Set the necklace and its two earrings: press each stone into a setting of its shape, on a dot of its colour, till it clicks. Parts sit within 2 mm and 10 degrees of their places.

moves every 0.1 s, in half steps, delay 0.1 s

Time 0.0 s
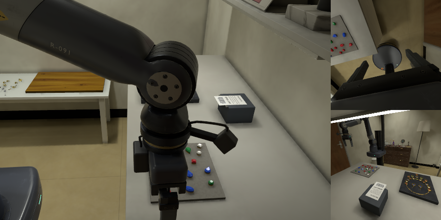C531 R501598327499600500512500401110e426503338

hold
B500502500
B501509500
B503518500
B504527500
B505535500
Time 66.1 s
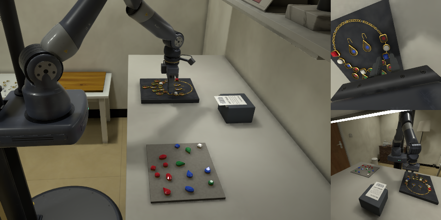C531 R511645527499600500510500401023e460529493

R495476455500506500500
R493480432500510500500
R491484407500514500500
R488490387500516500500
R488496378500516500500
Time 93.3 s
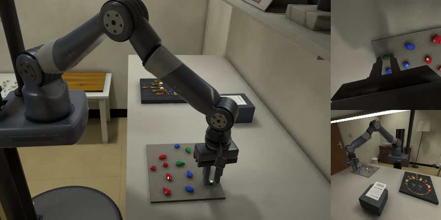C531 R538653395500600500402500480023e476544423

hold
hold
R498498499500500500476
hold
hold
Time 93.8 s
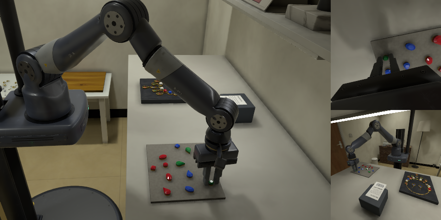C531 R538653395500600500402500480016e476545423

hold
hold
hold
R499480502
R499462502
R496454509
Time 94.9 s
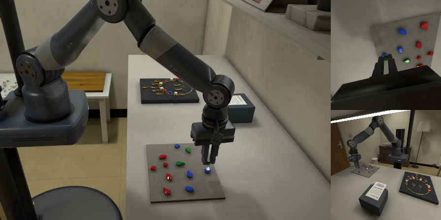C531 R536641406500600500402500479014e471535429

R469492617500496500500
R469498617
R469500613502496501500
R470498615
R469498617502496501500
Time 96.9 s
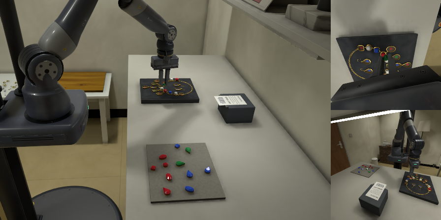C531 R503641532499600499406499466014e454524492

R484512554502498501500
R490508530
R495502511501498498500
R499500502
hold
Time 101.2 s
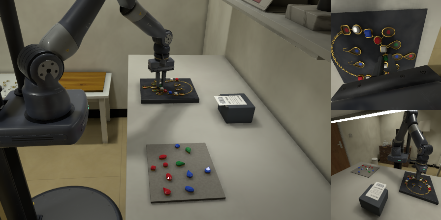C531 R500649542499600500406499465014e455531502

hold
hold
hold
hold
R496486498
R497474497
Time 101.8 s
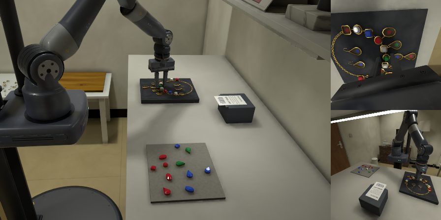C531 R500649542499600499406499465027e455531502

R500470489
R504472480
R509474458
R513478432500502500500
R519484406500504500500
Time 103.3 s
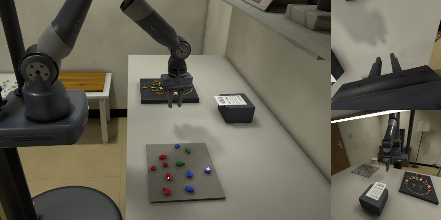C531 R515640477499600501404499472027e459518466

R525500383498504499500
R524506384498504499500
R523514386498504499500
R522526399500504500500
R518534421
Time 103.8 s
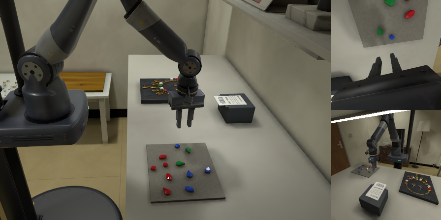C531 R521641445499600500403499476027e463521450

R512532444498502499500
R506524466
R502512486
hold
hold
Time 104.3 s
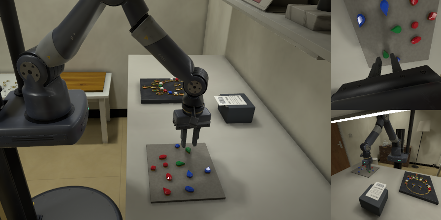C531 R525649432499600500403499477027e469527443

hold
hold
hold
R497498503
hold
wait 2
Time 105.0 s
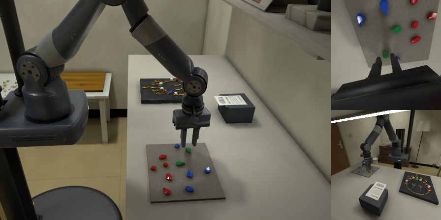C531 R524649432499600500403499477027e468527443

R498514499
R498526499
R500522500
R500512500
hold
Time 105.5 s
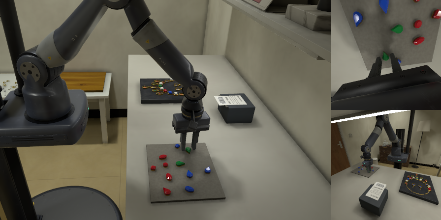C531 R525653432499600500403499477027e471529443

hold
R498498499501500498473
hold
hold
hold
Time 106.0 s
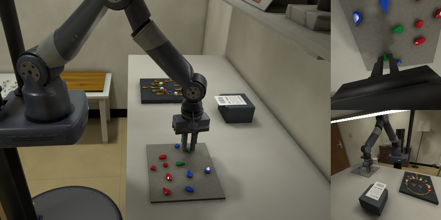C531 R525653432500600500403500477018e471530442

hold
hold
R498482499
R497464501
R494454508500496500500
R492456520501492503500
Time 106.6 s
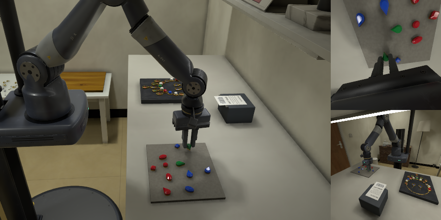C531 R524648432500600500403500477017e469527443

R487460542500482500500
R480470565500474500500
R468478593500462500500
R463488610500454500500
R462494618502452501500
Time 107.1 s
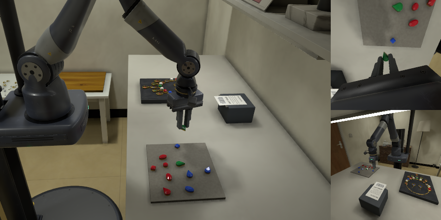C531 R519640450500600500412500453017e462520451

R461498620502452501500
R461500620502450501500
R464498619500450500500
R463498621500452500500
R461500620502452501500
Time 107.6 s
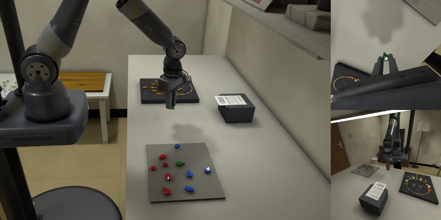C531 R509640483500600499442499418017e456517467

R461500616502452501500
R461500620502450501500
R463502617502452501500
R465504616500452500500
R470508600500458500500
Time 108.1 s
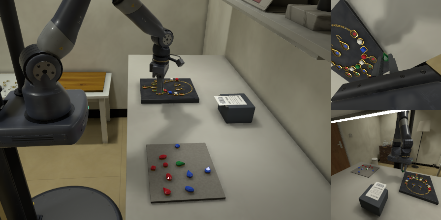C531 R498640515499600499485499401017e451518484

R472512584502466501500
R482512555502478501500
R491510533500486500500
R495504513
R497500501502498501500
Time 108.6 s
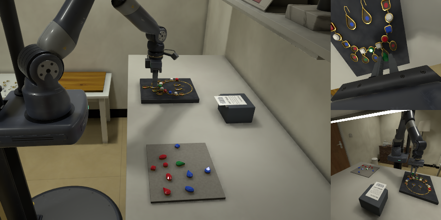C531 R493643533499600499509499400017e450522495

hold
hold
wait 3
R500498496
hold
hold
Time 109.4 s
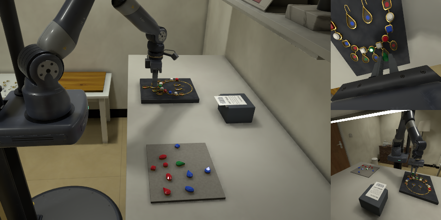C531 R493643532499600499510499400017e450522495

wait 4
R500510500
R500520500501498498500
R500520500
R499512497
R499508497
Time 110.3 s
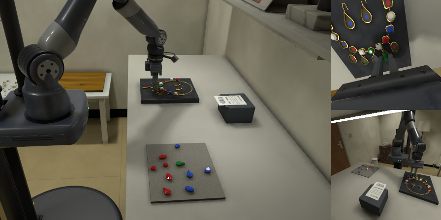C531 R494647533500600499511500401017e451524496

R499504497
R499502497
R499504497
R499508497
R499512497
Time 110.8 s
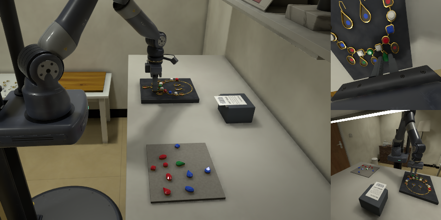C531 R493648533500600500511500401017e452525497

R499516497
R499520497
R499512497
R499506497
R499498497
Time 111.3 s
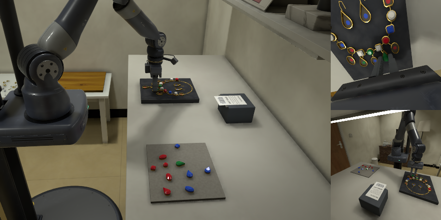C531 R493649533500600500511500401017e452525497

R499494497
R499492497
hold
hold
R499496497
R499498497
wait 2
R499498497500500500510
R499498497500500500508
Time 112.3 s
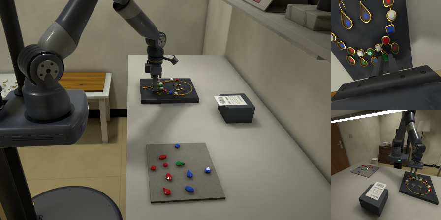C531 R493649533500600500511500401017e452525497

hold
hold
hold
hold
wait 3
R499486497
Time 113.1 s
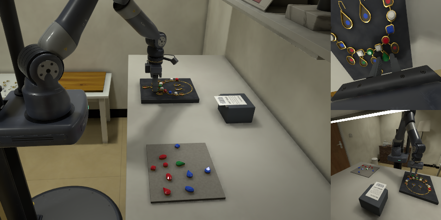C531 R493649533500600500511500401025e452525497

R499474497
R500470489
R503472477500502500500
R508474454500506500500
R512480429500508500500
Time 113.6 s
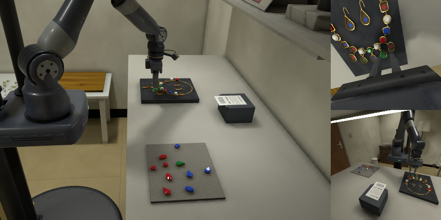C531 R494642529500600500510500400025e450521494

R519484402500512500500
R522490384500514500500
R522496373500514500500
R522498373500514500500
R523498375498514499500
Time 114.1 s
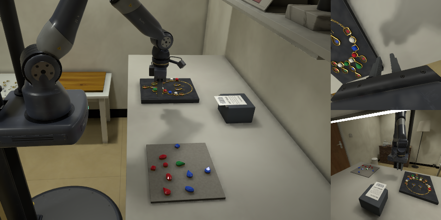C531 R500639500499600501498501400025e451516479

R524500374498514499500
R523500375498514499500
R522500377498514499500
R524498374498514499500
R525498376498514499500
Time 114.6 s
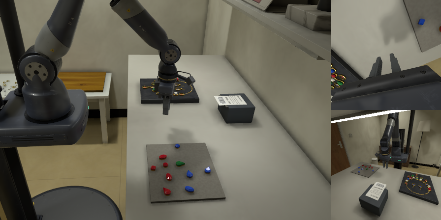C531 R506639466500600500484500401025e454514462

R524500378498514499500
R522500377499514502500
R524500374499514502500
R523500375498514499500
R522500377498514499500
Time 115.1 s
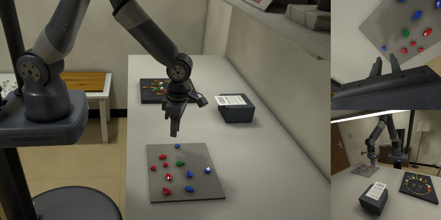C531 R513640433499600501471500404025e457517446

R523500375498514499500
R525506376498514499500
R522514377498516499500
R519526395498514499500
R516534414498510499500
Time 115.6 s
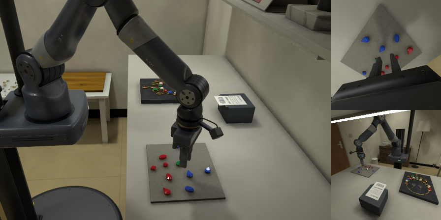C531 R520642399500600500458500409025e462526429

R511532442500506500500
R506524466500504500500
R502512486
hold
hold
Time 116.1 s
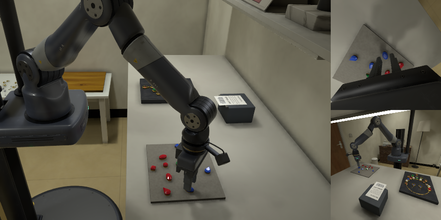C531 R522649387499600500454500411025e466535420

hold
hold
R499498502
R498498504
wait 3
R499514502
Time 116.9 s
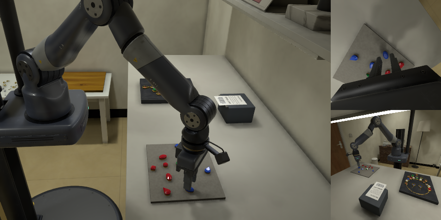C531 R522648388499600500454500411025e466534420

R499528502500502500500
R499524502
R500510500
hold
hold
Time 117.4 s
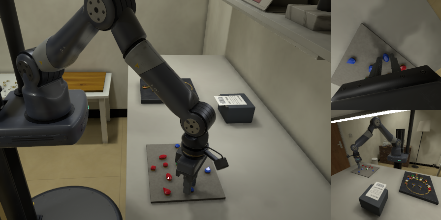C531 R522653388499600500453500412025e468537419

R497500501501500498475
hold
hold
hold
hold
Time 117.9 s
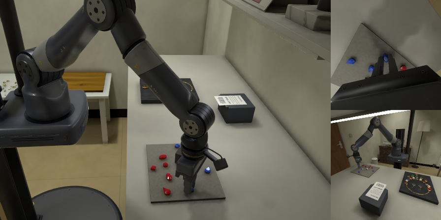C531 R522653388500600501453500412015e468537419

hold
R500480500
R499462502
R496452509
R493456521500498500500
R491460544500494500500
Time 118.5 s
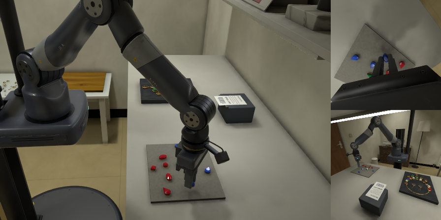C531 R522647389500600501453500412015e466533421

R485468567499492502500
R482478592499490502500
R478488612500488500500
R475494619500488500500
R475496617502488501500
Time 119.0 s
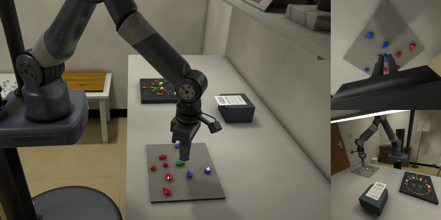C531 R518640409499600500460499408015e461523433

R476498622502486501500
R476500620503486499500
R474500621503486499500
R475500617500488500500
R476500620500488500500
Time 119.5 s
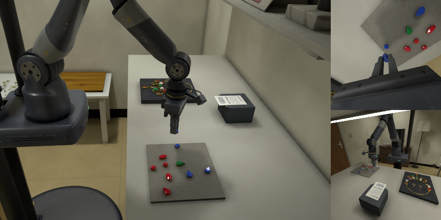C531 R511639442500600500472500404015e457516449

R476498620502486501500
R475498617502486501500
R476500620502486501500
R476500620502486501500
R477498618502488501500
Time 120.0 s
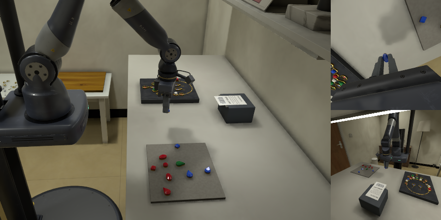C531 R505639475499600499485499401015e453514465

R476498620503488499500
R475500617503486499500
R475500619502486501500
R476498616502488501500
R478500616502488501500
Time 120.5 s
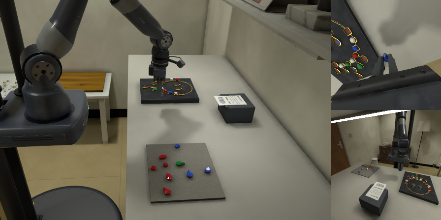C531 R498640508499600499497499400015e450516481

R478506616500488500500
R480510600500488500500
R484512582502490501500
R489512554502494501500
R493510532
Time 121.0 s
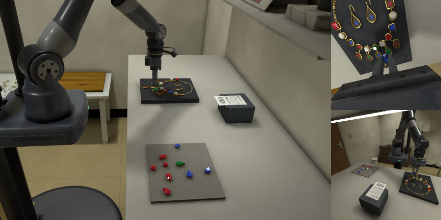C531 R493642537499600499508499400015e449523497

R497504514503498499500
hold
hold
hold
hold
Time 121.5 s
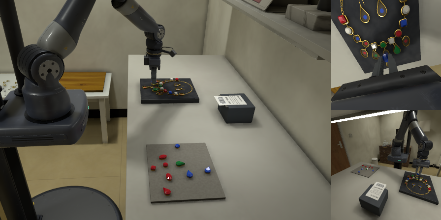C531 R492643542499600500510500401015e449524500

hold
R500498496
hold
R500498496
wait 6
R498512499
